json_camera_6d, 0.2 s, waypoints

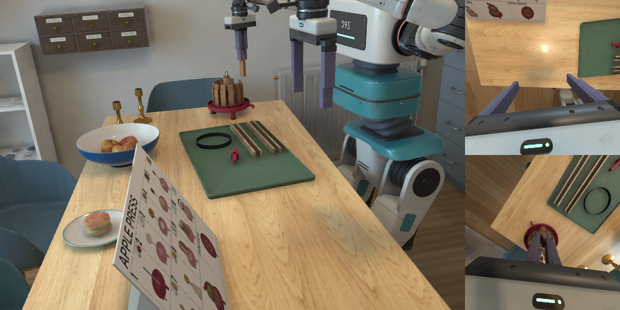R 40 -409 1870, 6 92 38, -79 28 -55, 12. L 176 -136 1000, 6 92 40, -30 -36 88, 128. Base. Camera 640, -6 -92 -40
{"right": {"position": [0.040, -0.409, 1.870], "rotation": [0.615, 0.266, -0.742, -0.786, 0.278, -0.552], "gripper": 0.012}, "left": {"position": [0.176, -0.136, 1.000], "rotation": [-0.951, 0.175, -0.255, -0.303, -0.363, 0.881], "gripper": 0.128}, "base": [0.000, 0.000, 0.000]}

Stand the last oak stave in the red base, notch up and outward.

{"right": {"position": [0.024, -0.442, 1.924], "rotation": [0.657, 0.266, -0.706, -0.752, 0.301, -0.587], "gripper": 0.000}, "left": {"position": [0.176, -0.136, 1.000], "rotation": [-0.951, 0.175, -0.255, -0.303, -0.363, 0.881], "gripper": 0.128}, "base": [0.000, 0.000, 0.000]}
